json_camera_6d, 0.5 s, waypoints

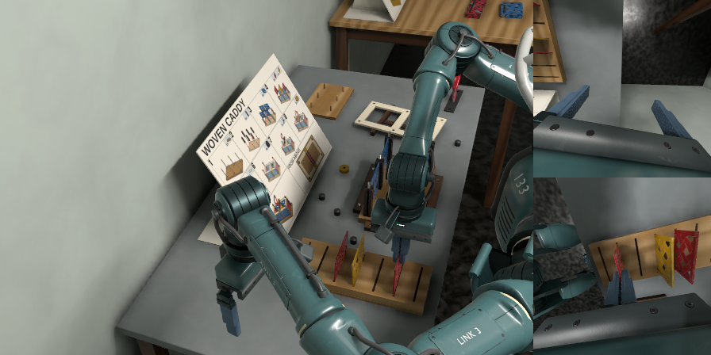R 258 151 1138, 8 76 64, -93 -18 33, 2. L -17 195 930, 8 77 63, -55 56 -62, 110. Base. Camera 954, -8 -77 -63
{"right": {"position": [0.258, 0.151, 1.138], "rotation": [-0.363, 0.624, -0.692, -0.928, -0.178, 0.326], "gripper": 0.002}, "left": {"position": [-0.017, 0.195, 0.930], "rotation": [0.834, 0.300, -0.463, -0.547, 0.565, -0.618], "gripper": 0.110}, "base": [0.000, 0.000, 0.000]}

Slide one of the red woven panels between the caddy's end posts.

{"right": {"position": [0.264, 0.058, 1.112], "rotation": [-0.517, 0.582, -0.627, -0.852, -0.284, 0.439], "gripper": 0.000}, "left": {"position": [-0.017, 0.195, 0.930], "rotation": [0.834, 0.300, -0.463, -0.547, 0.564, -0.618], "gripper": 0.110}, "base": [0.000, 0.000, 0.000]}
